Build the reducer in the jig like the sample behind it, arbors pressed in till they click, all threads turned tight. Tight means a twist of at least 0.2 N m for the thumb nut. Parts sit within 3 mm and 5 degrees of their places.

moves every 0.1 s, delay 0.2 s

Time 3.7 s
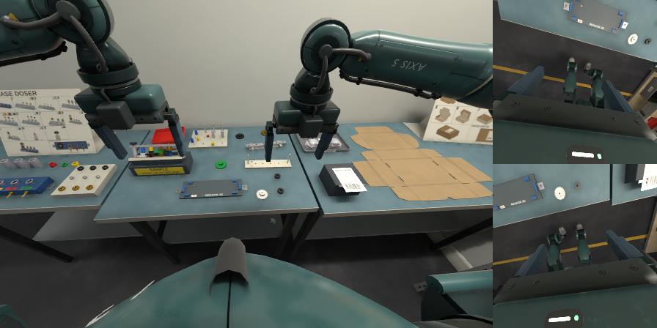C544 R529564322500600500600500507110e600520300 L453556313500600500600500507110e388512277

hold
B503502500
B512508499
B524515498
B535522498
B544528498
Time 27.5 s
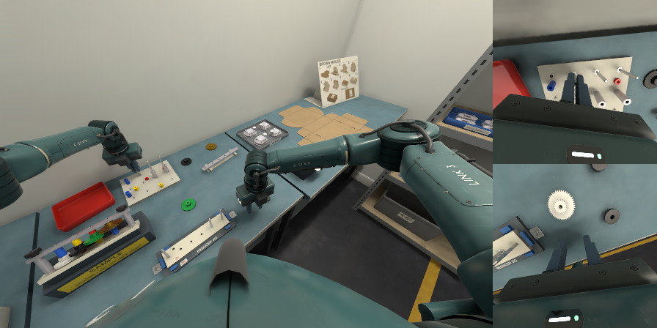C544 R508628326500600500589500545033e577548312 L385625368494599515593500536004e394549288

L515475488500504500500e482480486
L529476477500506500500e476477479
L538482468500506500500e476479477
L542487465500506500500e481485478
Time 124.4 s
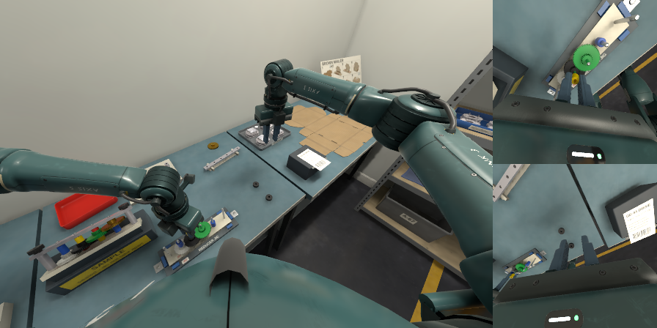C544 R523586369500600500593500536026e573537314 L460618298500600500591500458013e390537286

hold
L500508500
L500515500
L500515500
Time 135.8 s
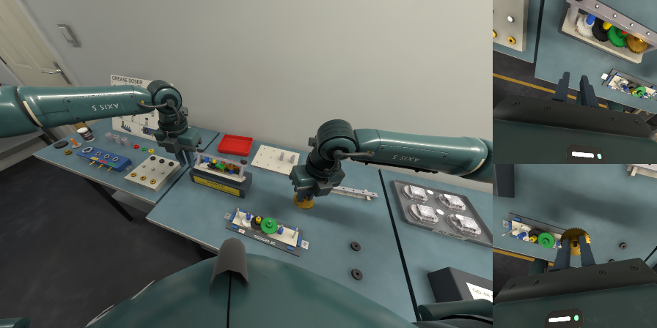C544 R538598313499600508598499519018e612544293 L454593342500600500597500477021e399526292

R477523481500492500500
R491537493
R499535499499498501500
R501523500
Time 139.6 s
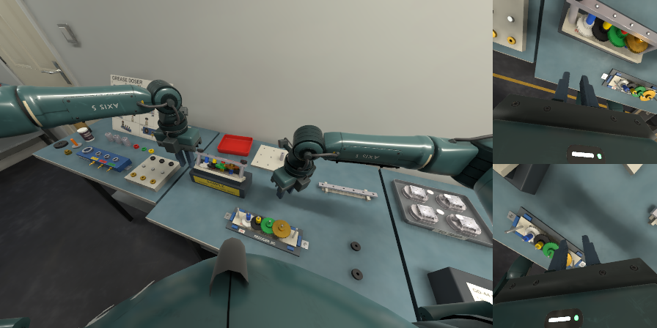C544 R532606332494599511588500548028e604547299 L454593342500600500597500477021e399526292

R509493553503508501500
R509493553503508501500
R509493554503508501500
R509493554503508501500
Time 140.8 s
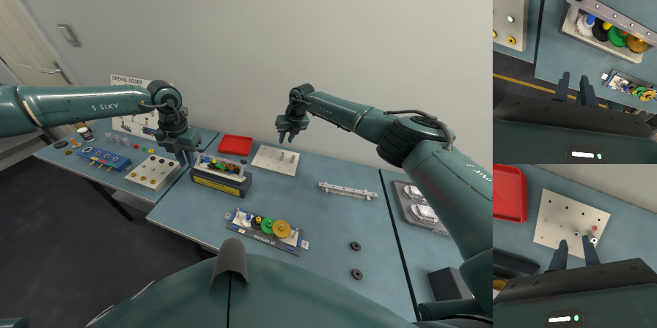C544 R543608392496597523599500517028e578549312 L454593342500600500597500477021e399526292

R499512500
hold
hold
R500500500
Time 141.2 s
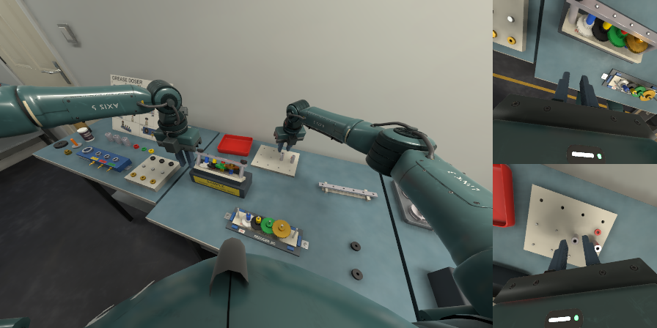C544 R543616392497597524599499516028e576552312 L454593342500600500597500477021e399526292

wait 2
R500509499500500501500
R500517498
R500517499
R500509500
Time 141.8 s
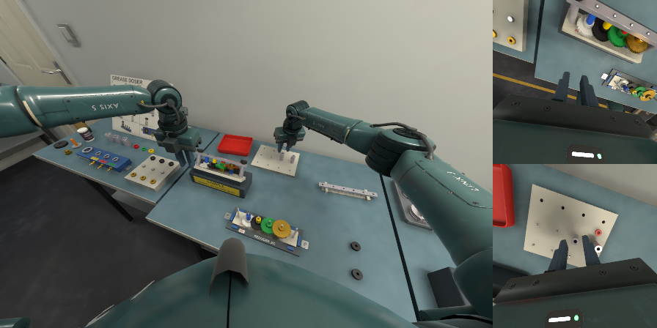C544 R543619392496597524599500516028e576554311 L454593342500600500597500477021e399526292

R500503500
R500501499500499500500
hold
R500500500500500500472
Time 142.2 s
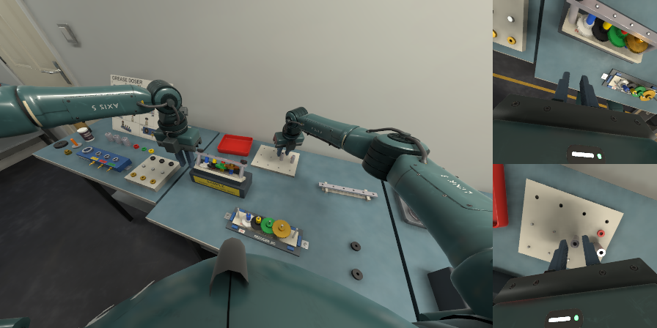C544 R543622392496597524599500516028e575555311 L454593342500600500597500477021e399526292

hold
hold
hold
hold
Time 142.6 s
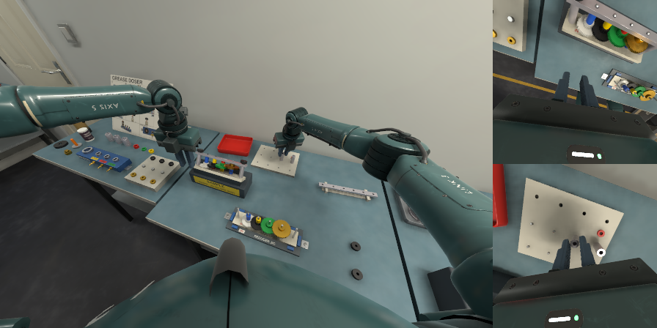C544 R543622391496597524599500516014e575555311 L454593342500600500597500477021e399526292

hold
R500494500
R500484500500499500500
R495474492500496500500
R485470478500493500500
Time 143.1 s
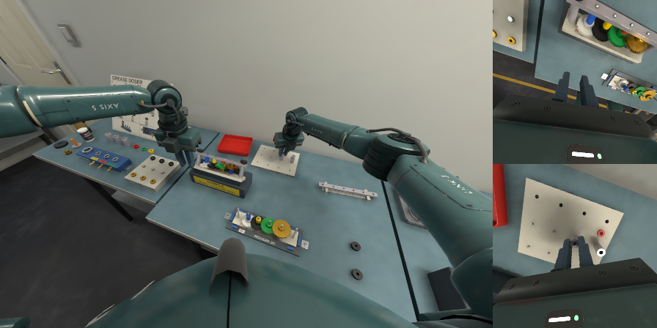C544 R543621391496597524599500517014e576554311 L454593342500600500597500477021e399526292

R478472465500491500500
R474476458499492500500
R472480455499492500500
R470482455499492500500
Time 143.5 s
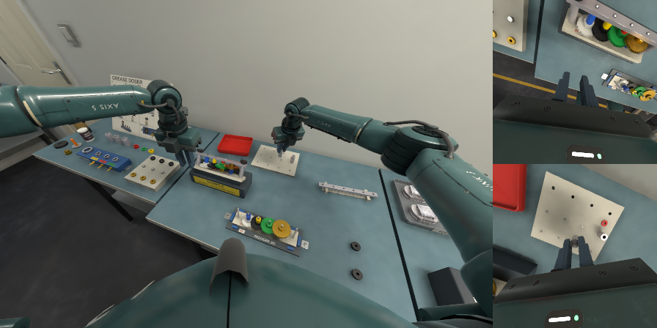C544 R536609381494597524596500526014e586549309 L454593342500600500597500477021e399526292

R470483454499492501500
R470483454499492501500
R470482454500491500500
R470483454500491500500
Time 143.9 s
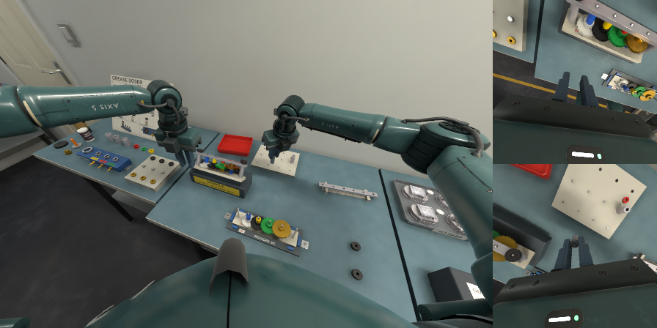C544 R524602363491597523593500537014e591546307 L454593342500600500597500477021e399526292

R470483454499491500500
R470482454499491500500
R470482454499492500500
R470483455500492500500e484490507
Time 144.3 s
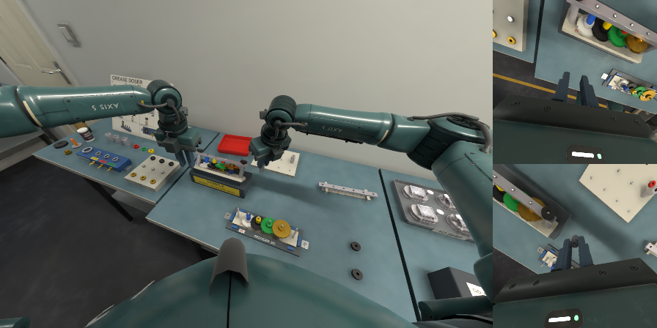C544 R512594344488597521587500549014e589543309 L454593342500600500597500477021e399526292

R470487455500491500500e481490508
R471495455499490500500
R478512465499491500500
R488530483500494500500
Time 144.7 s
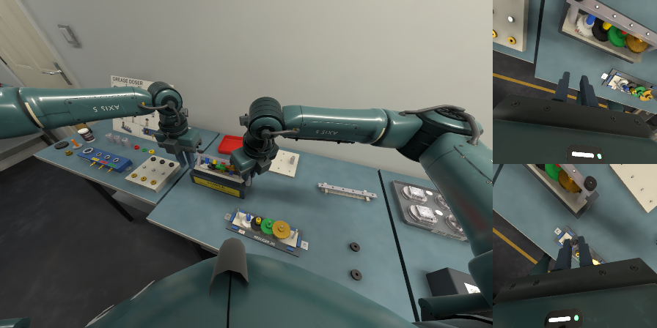C544 R500588325486597520581500559014e581540312 L454593342500600500597500477021e399526292

R497540495
R500533499
R500519500
R500508500
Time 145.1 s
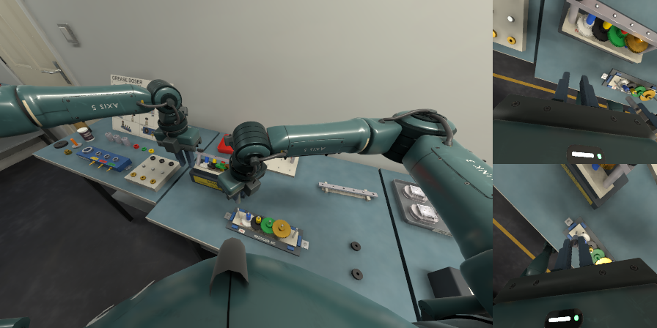C544 R495600318485597519576500565014e578546312 L454592342500600500597500477021e399526292

hold
hold
hold
hold
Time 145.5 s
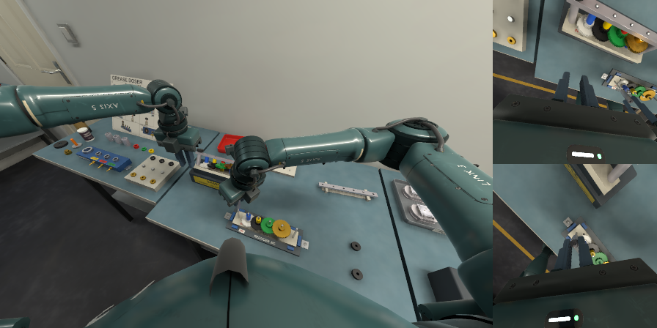C544 R495603318485597519576500565014e578548312 L454592342500600500597500477021e399526292

hold
R501499501
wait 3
R499502500
R498505499
R498506499
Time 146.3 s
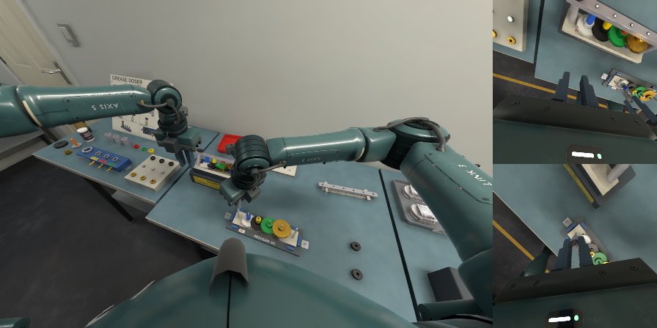C544 R495603318485597519576500565014e578547312 L454592342500600500597500477021e399526292

R499504500500501500500
R500504500500507500500
R500506500500515500500
R500507500500519500500
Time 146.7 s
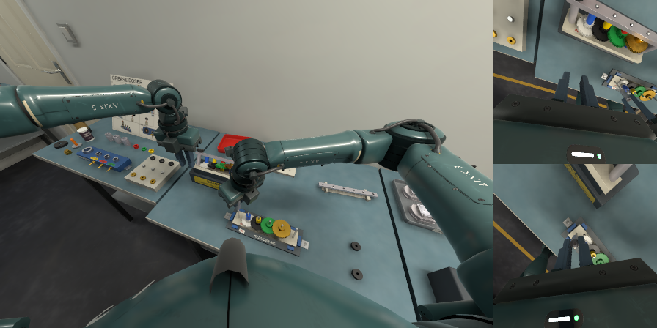C544 R495605318485597519579500562014e577549312 L454592342500600500597500477021e399526292

R500506500500519500500
R500505500500519500500
R500503500500519500500
R500502500500519500500
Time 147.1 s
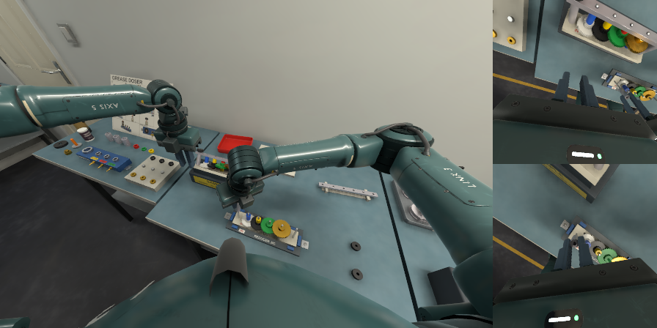C544 R495608318491597522592500538014e574551312 L454592342500600500597500477021e399526292

R500502500500516500500
R500501500500503501500
R500501500500489501500
R500501500500482500500
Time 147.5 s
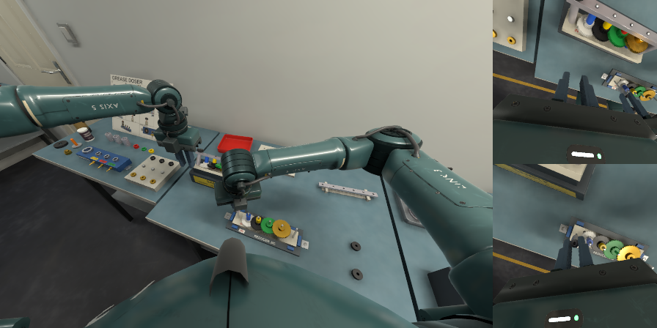C544 R495609318495597524598500520014e572552313 L454592342500600500597500477021e399526292

R500501500500481500500
R500502500500481500500
R500503500500482500500
R500502500500489500500
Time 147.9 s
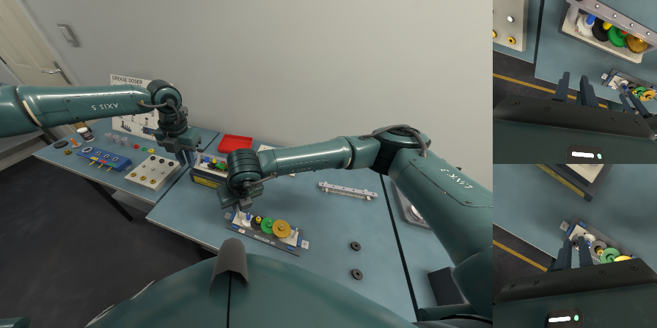C544 R495609318489597522589500545014e575551312 L454592342500600500597500477021e399526292

R500500500500496500500
hold
hold
R500510500
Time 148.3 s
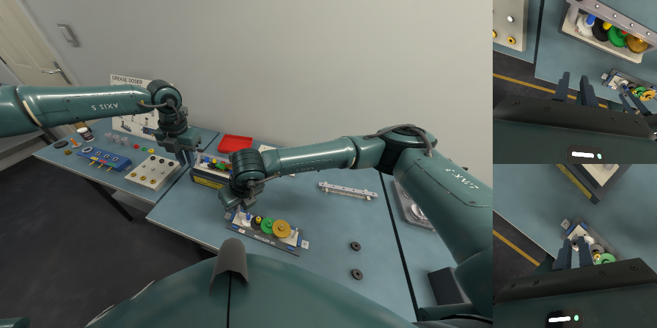C544 R495610318487597520584500554014e576551312 L454592342500600500597500477021e399526292

R500521499
R500525499
R500522500
R500516500
